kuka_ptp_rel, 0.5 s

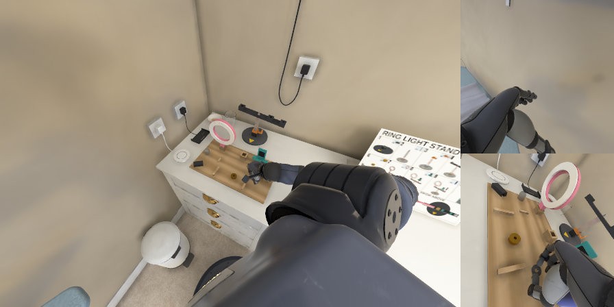R joints -38 54 2 121 8 -52 64, 339 -409 37, 0 0 -100, 92 -39 0, 9, tips 18 30 107, 18 63 108, 6 44 64, -10 42 57, -22 41 52. L joints 72 117 -69 135 45 -53 133, 428 501 429, 76 -21 -61, -26 -96 0, 96, tips 15 12 123, 21 -106 124, 4 -106 125, -13 -107 122, -28 -104 102. Torso joints 797. Base. Head -42 49. Camera 108 -52 705, 48 -43 -76, -67 -74 0

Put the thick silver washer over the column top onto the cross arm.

R: PTP_REL {A1 1.42, A2 7.25, A3 11.04, A4 1.21, A5 13.53, A6 -9.08, A7 3.17}
R: GRIP(0.0)
L: PTP_REL {A1 0.01, A2 0.08, A3 -0.08, A4 0.00, A5 -0.03, A6 0.11, A7 0.01}
